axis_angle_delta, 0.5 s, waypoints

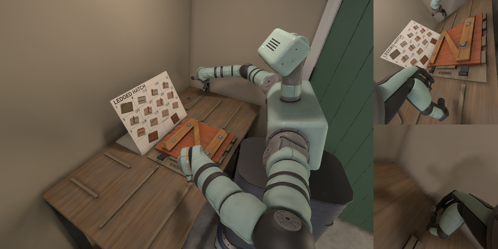R 510 -621 20, 0 0 -100, -23 -97 0, 5, tips 14 26 90, 15 49 92, 6 37 54. L 394 251 122, 0 0 -100, -64 77 0, 27, tips 13 -12 91, 13 -67 91, 6 -37 62. Base. Camera 250 709 713, 23 -76 -60, -95 -30 1

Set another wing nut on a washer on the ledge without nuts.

right position: 0.3 8.7 2.1; rotation: 0.00 0.00 1.00 19.4; gripper: 0.0; thumb: 0.0 0.6 -0.2; index: 0.1 -0.5 -0.3; middle: 0.0 0.1 -0.2
left position: 0.0 0.0 0.0; gripper: 2.7; thumb: 0.1 0.0 0.0; index: 0.0 0.0 0.0; middle: 0.0 0.0 0.0
base: 0.0 0.0 0.0
